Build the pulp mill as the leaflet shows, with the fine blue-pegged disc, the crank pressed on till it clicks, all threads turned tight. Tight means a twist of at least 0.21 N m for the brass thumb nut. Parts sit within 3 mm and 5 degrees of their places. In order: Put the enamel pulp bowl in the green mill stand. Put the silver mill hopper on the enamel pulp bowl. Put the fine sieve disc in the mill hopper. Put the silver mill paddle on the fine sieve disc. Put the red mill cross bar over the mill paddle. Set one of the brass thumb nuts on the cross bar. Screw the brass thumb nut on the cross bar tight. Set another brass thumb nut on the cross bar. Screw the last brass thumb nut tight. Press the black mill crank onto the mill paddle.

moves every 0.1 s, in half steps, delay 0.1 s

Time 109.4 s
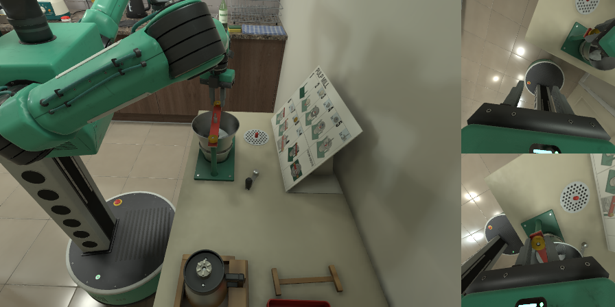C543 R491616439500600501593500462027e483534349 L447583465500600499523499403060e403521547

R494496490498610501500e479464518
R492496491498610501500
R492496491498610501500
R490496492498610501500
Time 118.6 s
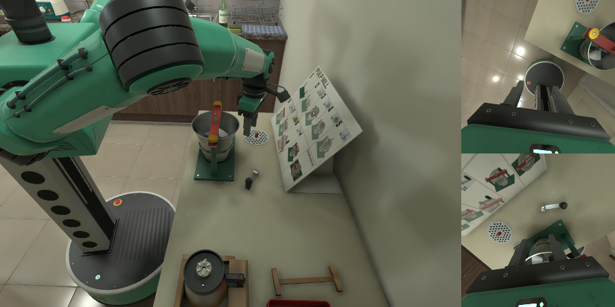C543 R520618399500600501457500409045e477527325 L447583465500600499523499403060e403522547

R530592455e528576473
R519592471e527576483
R509576485e520558494
R503552493499502498500e514538503
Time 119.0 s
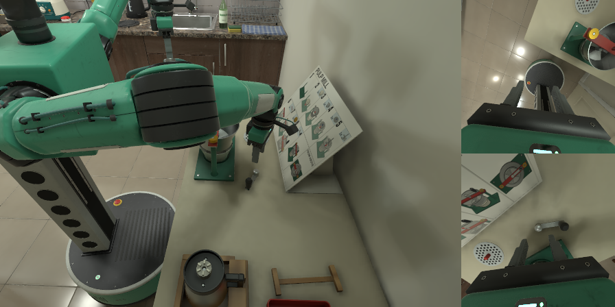C543 R527638391500600500456500410045e483544317 L447583465500600499523499403060e403522547

R499526498e508520505
R497508499e503506505
hold
hold
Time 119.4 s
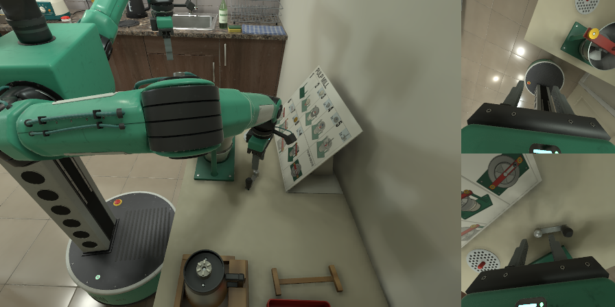C543 R527643390501600500455500411045e484548317 L447583465500600499523499403060e403522547

hold
hold
hold
R498498501
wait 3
R498514501
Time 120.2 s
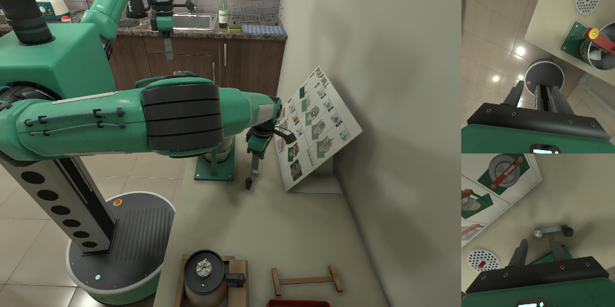C543 R527643391501600500455500410045e484548318 L447583465500600499523499403060e403522547

R497532502
R498546501
R500550500e512550497
R497540499e510548494
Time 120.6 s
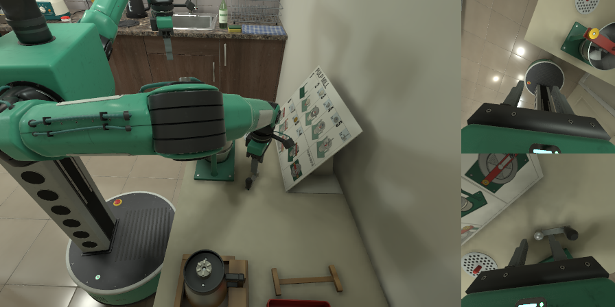C543 R527650391501600500455500410045e486551319 L447583465500600499523499403060e403522547

R498524497
R497508499
hold
hold
